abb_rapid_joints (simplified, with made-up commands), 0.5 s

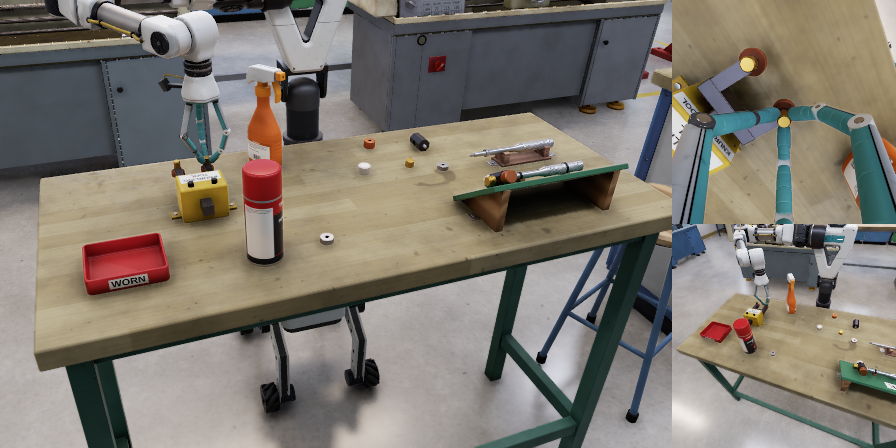R joints 117 84 -122 123 -91 84 97, 347 -343 1060, 0 0 -100, -52 85 0, 10, tips 0 -11 199, 10 6 199, -10 6 200. Torso joints 484. Base. Camera 1678 -504 1714, -79 29 -54, 33 94 3
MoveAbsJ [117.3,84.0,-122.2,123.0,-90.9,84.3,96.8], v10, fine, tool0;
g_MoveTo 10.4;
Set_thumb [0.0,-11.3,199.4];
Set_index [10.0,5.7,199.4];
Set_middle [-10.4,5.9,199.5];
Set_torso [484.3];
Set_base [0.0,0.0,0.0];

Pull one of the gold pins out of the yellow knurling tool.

MoveAbsJ [118.2,84.1,-121.1,123.3,-89.9,86.0,96.9], v20, fine, tool0;
g_MoveTo 36.2;
Set_thumb [0.0,17.7,186.4];
Set_index [-24.0,-13.2,180.4];
Set_middle [24.7,-13.5,180.1];
